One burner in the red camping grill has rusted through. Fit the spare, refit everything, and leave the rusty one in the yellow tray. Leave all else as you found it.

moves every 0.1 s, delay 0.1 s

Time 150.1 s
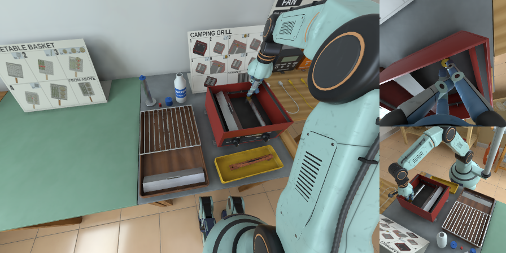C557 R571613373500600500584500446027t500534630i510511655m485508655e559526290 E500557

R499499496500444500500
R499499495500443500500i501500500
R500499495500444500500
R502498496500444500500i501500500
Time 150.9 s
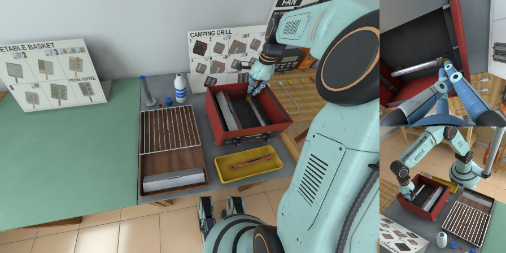C557 R572612370500600501544499590026t500534630i508509654m485508655e559524287 E500557

R504499499499444500500
R504499500499443500500
R505499502500444500500
R504499502500444500500
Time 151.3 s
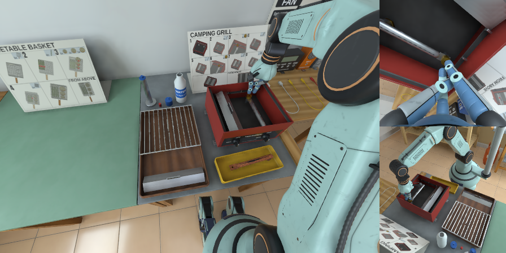C557 R574611370500600500464500593026t500534630i508509654m485508655e560524287 E500557

R503499502500443500500
R503499503500444500500
R502499504500444500500
R501499505500444500500
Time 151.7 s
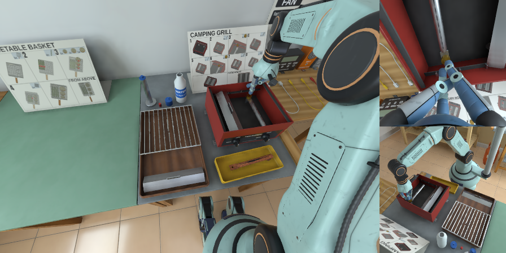C557 R575611371500600500406500535026t500534630i508509654m485508655e560525288 E500557

R500499505500443500500
R500499504500444500500
R499499504500445500500
R497499504500443500500
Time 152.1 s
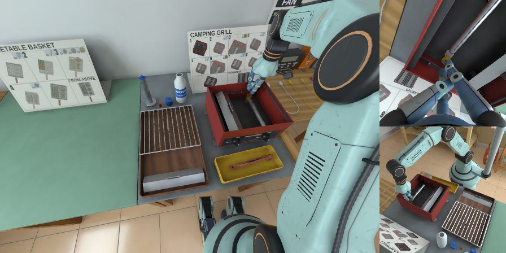C557 R575610373500600500412500452026t500534630i508509654m485508655e560526290 E500557

R496499503500444500500
R497499502500448501500
R498499501500467501500
hold
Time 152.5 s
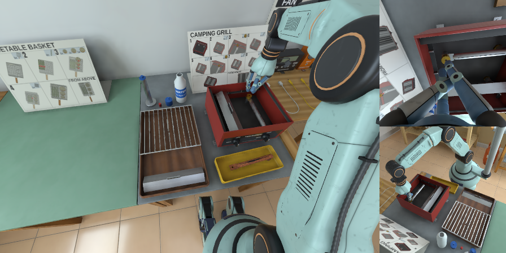C557 R574610374500600500464500407026t500534630i508509654m485508655e560527290 E500557

hold
hold
R500509500
R500517500
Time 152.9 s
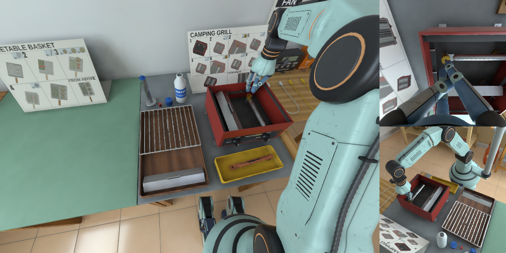C557 R574611374500600500465500406026t500534630i508509654m485508655e560527291 E500557

R500517501
R501512500501504500500
R502507499500524499500
R503507498500546500500i506504501
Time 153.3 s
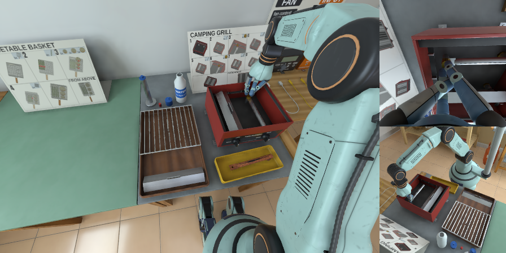C557 R575615374500600500451500413025t500534630i507507654m485508655e560528292 E500557

R503506498500555500500i507506501m502499500
R502506496500558500500i508507501m500499500
R501506496500558500500i508508501
R500506496500558500500i509509501
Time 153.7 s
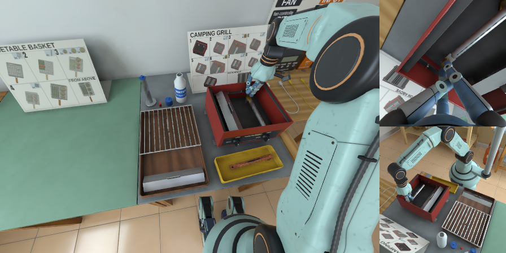C557 R576615373500600500402500479024t500534630i507506654m485508655e561527291 E500557

R499506496500558500500i509510501
R498507496500558500500i509511501m500501500
R497507497500559500500i508510501
R497506497500558500500i509512502
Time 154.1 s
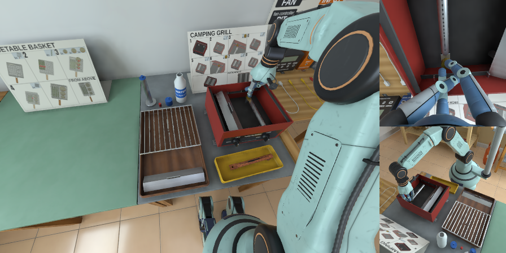C557 R575616371500600500420500560026t500534630i510508652m485508655e560525289 E500557

R496506498500559500500i511513503m501500500
R495506499500559500500i508512503
R495506500499559500500i513515504
R495506501499558500500i508512504
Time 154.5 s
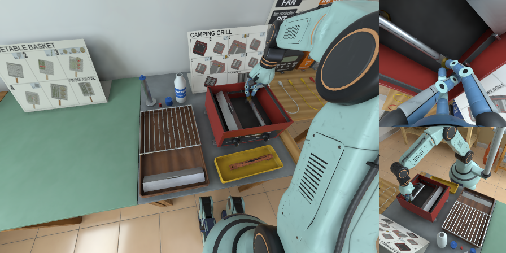C557 R574616370499600500495500600026t500534630i511509652m486507655e560525288 E500557

R495506503500558499500i513516505m500501500
R495506503500558499500i508513504m499501501
R496506504499558500500i511515504
R498506506499558500500i509514504
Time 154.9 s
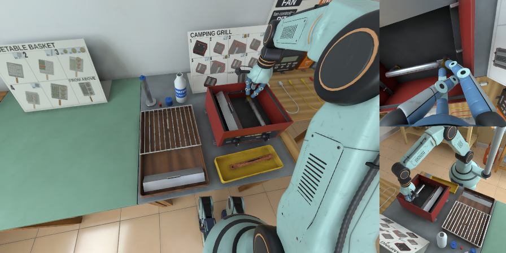C557 R571615370500600500572500569027t500534630i509509653m484508656e559525289 E500557

R499506506500559500500
R500506506500559500500m503498499
R502507506499559500500i510516503m504498498
R503507506499559500500i509516503m500500499
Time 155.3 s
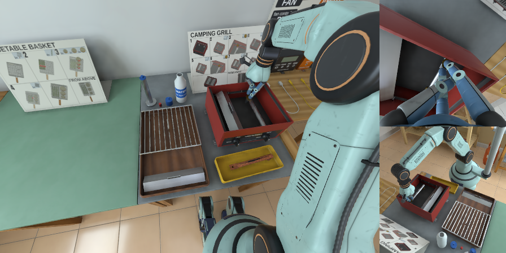C557 R571615373499600501599501489023t500534630i507507654m486507655e559526290 E500557

R504507504499559499500i511517503m499500500
R505507503499559499500m498501501
R506507503499558500500i514519503
R507505502499555500500i515520503
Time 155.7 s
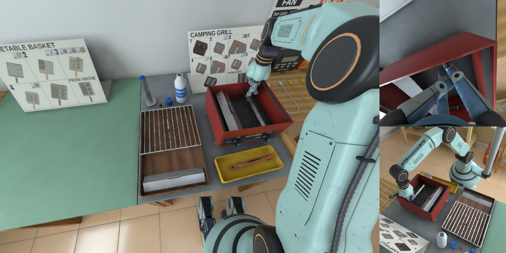C557 R572615375500600501557501418023t500534630i505506653m485508656e559527291 E500557

R505497500499536500500i518522504
R503488499i518520503
R501485499i511505501
R500485499i501493500
